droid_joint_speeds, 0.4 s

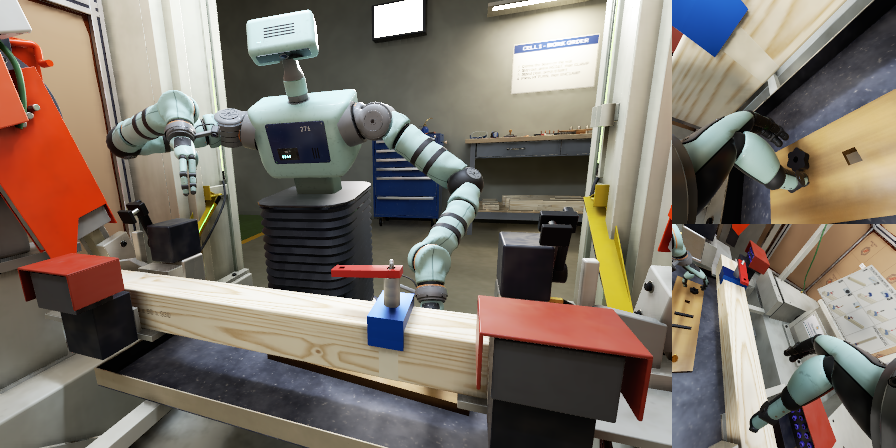R joints 82 67 -44 129 92 -90 70, 527 -111 798, -1 0 -100, 82 58 -1, 81, tips 13 -10 103, 18 89 104, 3 90 105. L joints 24 58 -30 90 30 -43 67, 525 398 446, 0 0 -100, -99 -15 0, 50, tips 13 -8 104, 18 -71 105, 3 -70 106. Torso joints 63. Base. Camera 1166 413 870, -93 -29 -21, -28 96 -4

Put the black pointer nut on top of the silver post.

[0.00, 0.00, 0.00, 0.00, 0.00, 0.00, 0.00, 0.00, 0.000, 0.000, 0.000, 0.000, 0.000, 0.000, 0.000, 0.000, 0.000, -0.02, -0.05, 0.06, -0.02, 0.02, -0.01, -0.08, 0.38, 0.000, 0.000, 0.000, 0.000, 0.000, 0.000, 0.000, 0.000, 0.000, 0.001, 0.000, 0.000, 0.000]
